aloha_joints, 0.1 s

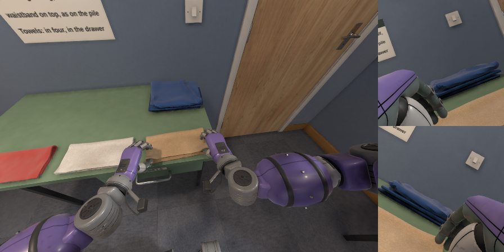R joints 79 55 -100 135 -34 -78 106, 450 -115 816, 57 14 -81, 82 0 57, 32, tips 15 23 124, 21 71 125, 4 70 125, -12 71 122. L joints 33 53 -50 136 -36 -51 90, 433 101 818, 54 -31 -78, -82 -1 -57, 33, tips 15 -23 124, 21 -70 125, 4 -71 125, -13 -71 122. Torso joints 369. Base. Head -9 49. Camera 182 -12 1245, 65 -10 -75, -15 -99 0
[0.568, 0.917, -0.877, 2.371, -0.627, -0.893, 1.576, 0.34, 0.015, -0.023, 0.124, 0.021, -0.070, 0.125, 0.004, -0.071, 0.125, -0.013, -0.071, 0.122, 1.383, 0.968, -1.752, 2.357, -0.586, -1.353, 1.843, 0.34, 0.015, 0.023, 0.124, 0.021, 0.071, 0.125, 0.004, 0.070, 0.125, -0.012, 0.071, 0.122, 0.369, 0.000, 0.000, 0.000, -0.152, 0.851]

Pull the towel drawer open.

[0.563, 0.923, -0.877, 2.377, -0.624, -0.896, 1.576, 0.35, 0.015, -0.022, 0.124, 0.021, -0.071, 0.125, 0.004, -0.071, 0.125, -0.013, -0.071, 0.121, 1.383, 0.976, -1.751, 2.367, -0.578, -1.352, 1.841, 0.34, 0.015, 0.023, 0.124, 0.021, 0.071, 0.125, 0.004, 0.070, 0.125, -0.012, 0.071, 0.122, 0.369, 0.000, 0.000, 0.000, -0.153, 0.851]
